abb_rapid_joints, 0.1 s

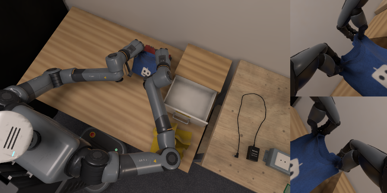R joints 39 59 -44 105 37 -34 22, 695 -165 219, 47 7 -88, 71 57 43, 2, tips 16 34 124, 24 53 126, 6 53 126, -13 48 121. L joints 45 15 -49 92 -9 -70 48, 671 -47 218, 47 8 -88, -86 27 -43, 0, tips 16 -33 123, 24 -49 124, 6 -48 125, -13 -47 121. Torso joints 632. Base. Camera 193 -369 1196, 26 16 -95, 52 -86 0
T_ROB_R: MoveAbsJ [39.3,59.2,-44.0,105.2,37.4,-33.8,22.1], vmax, fine, tool0;
T_ROB_R: g_MoveTo 2.3;
T_ROB_R: Set_thumb [15.7,34.3,123.7];
T_ROB_R: Set_index [24.0,53.2,125.7];
T_ROB_R: Set_middle [5.6,53.1,126.0];
T_ROB_R: Set_ring [-12.6,47.9,121.5];
T_ROB_L: MoveAbsJ [44.7,14.9,-48.6,91.9,-8.7,-69.8,47.8], vmax, fine, tool0;
T_ROB_L: g_MoveTo 0.0;
T_ROB_L: Set_thumb [16.0,-33.2,122.8];
T_ROB_L: Set_index [23.6,-49.0,124.4];
T_ROB_L: Set_middle [5.6,-48.2,125.0];
T_ROB_L: Set_ring [-12.6,-47.3,121.2];
Set_torso [631.9];
Set_base [0.0,0.0,0.0];

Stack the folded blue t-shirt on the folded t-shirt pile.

T_ROB_R: MoveAbsJ [43.3,56.1,-47.1,98.7,41.5,-33.4,18.8], vmax, fine, tool0;
T_ROB_R: g_MoveTo 0.4;
T_ROB_R: Set_thumb [20.2,65.4,110.3];
T_ROB_R: Set_index [21.8,32.4,115.9];
T_ROB_R: Set_middle [5.6,41.6,119.9];
T_ROB_R: Set_ring [-12.2,47.8,121.4];
T_ROB_L: MoveAbsJ [46.6,14.5,-48.1,86.3,-5.1,-66.4,47.9], vmax, fine, tool0;
T_ROB_L: Set_thumb [20.0,-59.9,111.9];
T_ROB_L: Set_index [22.5,-32.3,116.7];
T_ROB_L: Set_middle [5.6,-39.5,119.7];
T_ROB_L: Set_ring [-13.0,-47.2,121.2];
